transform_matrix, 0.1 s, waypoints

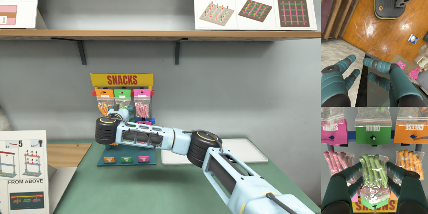R 689 -221 281, 84 -52 -17, 53 85 0, 43, tips 18 -30 131, 19 30 132, -19 28 131, -19 -28 131. L 301 523 207, -10 -1 -100, -100 1 10, 18, tips 19 -15 116, 19 -49 131, -19 -43 131, -19 -7 118. Base. Head -34 24. Camera 130 -50 549, 76 -51 -41, -56 -83 0
right matrix: -0.139 0.532 0.836 0.689 0.091 0.847 -0.524 -0.221 -0.986 0.004 -0.166 0.281; gripper: 0.043; thumb: 0.018 -0.030 0.131; index: 0.019 0.030 0.132; middle: -0.019 0.028 0.131; ring: -0.019 -0.028 0.131
left matrix: -0.011 -0.995 -0.096 0.301 -1.000 0.012 -0.010 0.523 0.011 0.096 -0.995 0.207; gripper: 0.018; thumb: 0.019 -0.015 0.116; index: 0.019 -0.049 0.131; middle: -0.019 -0.043 0.131; ring: -0.019 -0.007 0.118
base: 0.000 0.000 0.000
head: -0.594 0.420

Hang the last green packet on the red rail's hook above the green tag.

right matrix: -0.176 0.532 0.828 0.696 0.113 0.847 -0.520 -0.226 -0.978 0.002 -0.209 0.279; gripper: 0.041; thumb: 0.018 -0.029 0.131; index: 0.019 0.029 0.132; middle: -0.019 0.027 0.130
left matrix: -0.020 -0.995 -0.098 0.301 -1.000 0.022 -0.018 0.522 0.020 0.097 -0.995 0.207; gripper: 0.017; thumb: 0.019 -0.014 0.116; index: 0.019 -0.048 0.132; middle: -0.019 -0.043 0.132
head: -0.592 0.421
